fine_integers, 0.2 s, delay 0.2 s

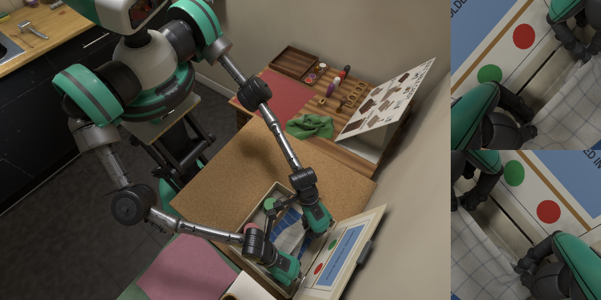R 654 -144 75, -3 0 -100, 96 27 -2, 0, tips 12 49 121, 25 52 126, 6 63 123, -10 43 56, -22 42 51. L 655 5 75, -3 1 -100, -96 29 4, 0, tips 17 -40 125, 25 -54 126, 8 -52 126, -10 -43 56, -22 -42 51. Base. Camera 631 -310 926, -39 38 -84, 77 64 -7
65447,-14389,7544,-18894,-24829,220,0,1222,4935,12111,2477,5190,12571,626,6276,12287,-969,4310,5580,-2189,4194,5052,65495,540,7513,18613,-25032,-435,0,1689,-4049,12489,2460,-5353,12577,815,-5221,12598,-992,-4264,5583,-2178,-4192,5113,0,0,0

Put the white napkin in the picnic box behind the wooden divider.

66457,-14308,4210,-18990,-24956,49,0,1747,5971,11680,2067,4098,12102,620,5982,12183,-979,4328,5568,-2123,4123,5112,66607,783,4199,18713,-25126,-144,0,1758,-6268,11545,2140,-4252,12154,538,-4083,12019,-1017,-4236,5592,-2124,-4124,5140,-4,1,0
